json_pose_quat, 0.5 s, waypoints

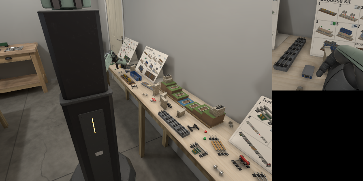R 641 -438 88, 50 -5 -87, -10 -100 0, 33, tips 20 20 149, 20 92 150, 8 52 90, -13 48 80. Base. Camera -869 32 692, 80 -34 -50, -40 -92 -1
{"arm": {"position": [0.641, -0.438, 0.088], "rotation": [0.013, 0.965, -0.048, 0.258], "gripper": 0.033, "thumb": [0.020, 0.020, 0.149], "index": [0.020, 0.092, 0.150], "middle": [0.008, 0.052, 0.090], "ring": [-0.013, 0.048, 0.080]}, "base": [0.000, 0.000, 0.000]}

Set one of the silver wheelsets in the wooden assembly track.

{"arm": {"position": [0.643, -0.438, 0.075], "rotation": [0.014, 0.964, -0.048, 0.260], "thumb": [0.019, 0.020, 0.149], "index": [0.019, 0.092, 0.150], "middle": [0.008, 0.052, 0.089]}}
